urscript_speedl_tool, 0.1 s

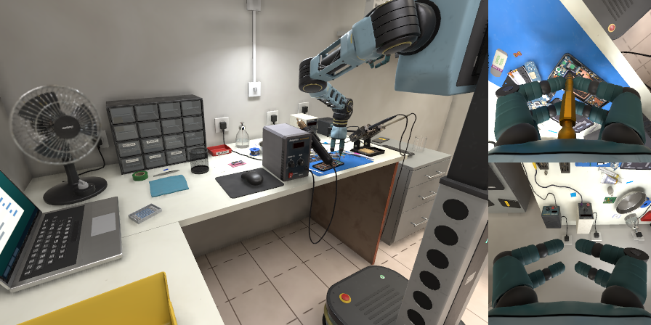R 575 46 1218, -26 82 51, -89 0 -46, 13, tips 19 -15 109, 19 15 109, -19 15 109, -19 -14 109. L 416 414 1071, 0 100 0, -35 0 -94, 5, tips 19 10 109, 19 -11 109, -19 -6 108, -19 6 108. Base. Camera 1214, -1 39 92, 100 2 0

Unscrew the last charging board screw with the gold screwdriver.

speedl(in_tool([0.000, 0.000, 0.000, 0.00, 0.00, 0.00]), a=5) # right
rq_move(225) # right
set_thumb([0.000, 0.000, 0.000]) # right
set_index([0.000, 0.000, 0.000]) # right
set_middle([0.000, 0.000, 0.000]) # right
set_ring([0.000, 0.000, 0.000]) # right
speedl(in_tool([-0.066, -0.083, -0.002, 0.00, 0.00, 0.00]), a=5) # left
rq_move(255) # left
set_thumb([0.000, 0.000, 0.000]) # left
set_index([0.000, 0.000, 0.000]) # left
set_middle([0.000, 0.000, 0.000]) # left
set_ring([0.000, 0.000, 0.000]) # left
set_base([0.000, 0.000, 0.00])
